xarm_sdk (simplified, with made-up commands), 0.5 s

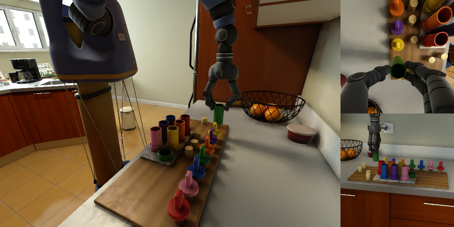R 724 -421 151, 1 -1 -100, -92 38 -1, 32, tips 0 -27 176, 15 27 178, -15 27 178. Base. Camera 617 -1074 365, -15 92 -37, 99 15 -2
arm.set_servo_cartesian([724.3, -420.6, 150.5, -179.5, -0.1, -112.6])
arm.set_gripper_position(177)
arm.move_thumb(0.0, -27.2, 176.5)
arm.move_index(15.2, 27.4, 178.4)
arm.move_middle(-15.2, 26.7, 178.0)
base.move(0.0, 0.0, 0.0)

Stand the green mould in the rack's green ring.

arm.set_servo_cartesian([657.2, -492.0, 207.0, -179.8, -0.1, -93.4])
arm.set_gripper_position(91)
arm.move_thumb(0.0, -18.2, 173.5)
arm.move_index(15.2, 20.2, 176.7)
arm.move_middle(-15.2, 19.7, 176.0)
